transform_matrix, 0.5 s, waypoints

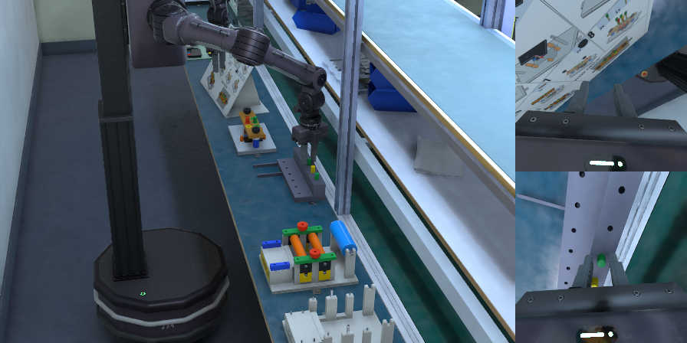R 489 -330 80, -1 0 -100, 94 34 0, 24. L 300 344 158, 0 0 -100, -64 -76 0, 37. Base. Camera -104 -2467 1238, 17 86 -48, 98 -20 0
right matrix: -0.340 0.940 -0.006 0.489 0.940 0.340 0.003 -0.330 0.005 -0.005 -1.000 0.080; gripper: 0.024
left matrix: 0.765 -0.644 -0.005 0.300 -0.644 -0.765 0.000 0.344 -0.003 0.003 -1.000 0.158; gripper: 0.037
base: 0.000 0.000 0.000

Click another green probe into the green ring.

right matrix: -0.340 0.940 0.001 0.489 0.940 0.340 0.001 -0.330 0.000 0.001 -1.000 0.075; gripper: 0.000
left matrix: 0.765 -0.645 -0.004 0.300 -0.645 -0.765 -0.001 0.344 -0.003 0.004 -1.000 0.158
